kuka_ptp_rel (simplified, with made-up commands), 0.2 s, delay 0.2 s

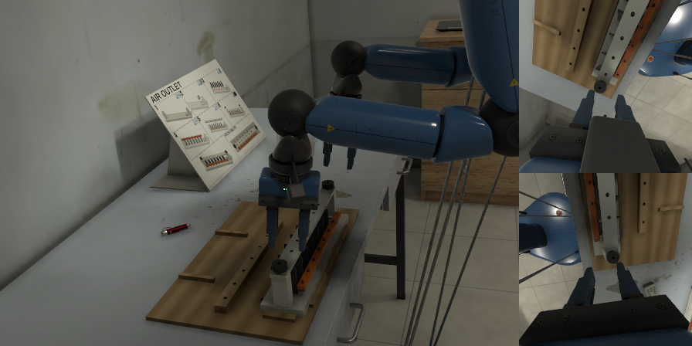R joints -28 -17 119 0 -94 113, 330 -83 155, 13 7 -99, 99 8 14, 40. L joints 11 -19 122 0 -95 -88, 337 265 155, 12 2 -99, -97 -21 -12, 40. Torso joints 788. Base. Camera 40 1060 645, 36 -85 -39, -93 -34 -10

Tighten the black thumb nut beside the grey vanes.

R: PTP_REL {A1 -0.29, A2 -3.82, A3 2.90, A4 -0.21, A5 4.08, A6 0.26}
L: PTP_REL {A1 -0.15, A2 -2.97, A3 2.55, A4 -0.22, A5 3.29, A6 0.07}
